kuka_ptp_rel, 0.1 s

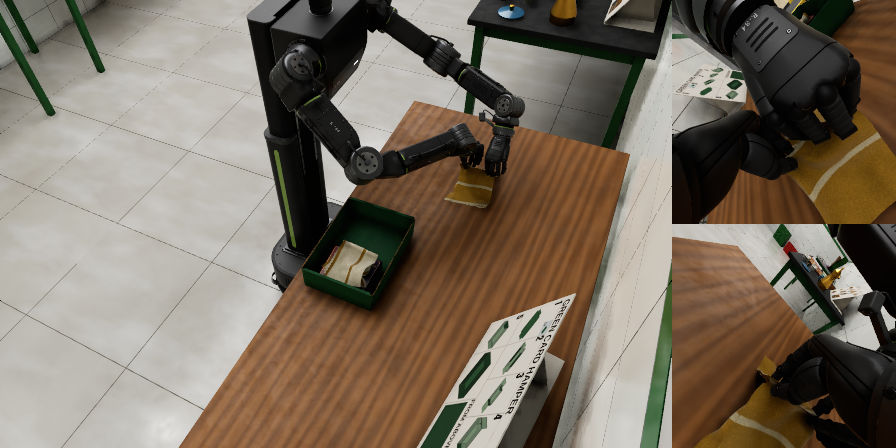R joints 51 18 -65 79 73 -60 -45, 512 40 875, 9 2 -100, -1 100 2, 0, tips 12 28 105, 19 41 105, 4 42 106, -11 39 103, -23 40 92. L joints 54 14 -53 56 80 -68 -67, 591 33 875, 7 -2 -100, -1 100 -2, 0, tips 13 -30 105, 19 -42 106, 4 -42 105, -11 -38 102, -23 -40 92. Torso joints 781. Base. Camera 825 -1242 2075, -35 56 -75, 88 47 -7

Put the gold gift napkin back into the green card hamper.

R: PTP_REL {A1 0.54, A2 0.29, A3 0.28, A4 1.03, A5 0.09, A6 -0.79, A7 0.91}
R: GRIP(0.0)
L: PTP_REL {A1 0.39, A2 0.52, A3 0.13, A4 1.49, A5 -0.02, A6 -0.73, A7 1.27}
